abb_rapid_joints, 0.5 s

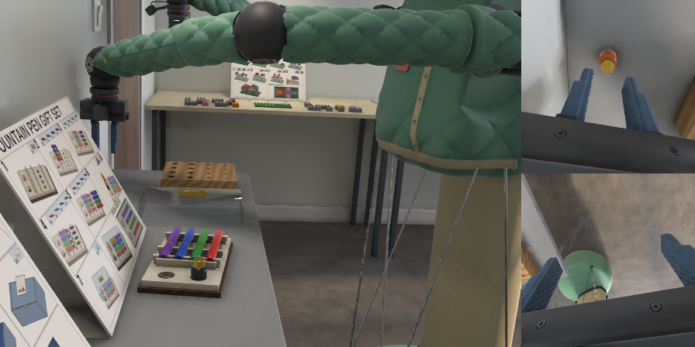R joints 128 93 -113 116 -86 104 -137, 551 -633 305, 0 0 -100, -34 -94 0, 110. L joints 91 -12 -104 57 99 -78 -50, 819 -355 92, 0 0 -100, -89 46 0, 33. Torso joints 637. Camera 1089 1123 422, -42 -87 -25, -91 42 5
T_ROB_R: MoveAbsJ [128.0,93.2,-113.2,115.8,-85.8,103.7,-136.5], vmax, fine, tool0;
T_ROB_R: g_MoveTo 110.0;
T_ROB_L: MoveAbsJ [90.8,-12.3,-104.4,56.5,98.6,-77.8,-49.6], vmax, fine, tool0;
T_ROB_L: g_MoveTo 33.4;
Set_torso [636.7];

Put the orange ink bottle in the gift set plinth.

T_ROB_L: MoveAbsJ [89.4,-12.6,-104.7,55.7,97.6,-77.1,-49.9], vmax, fine, tool0;
T_ROB_L: g_MoveTo 36.4;
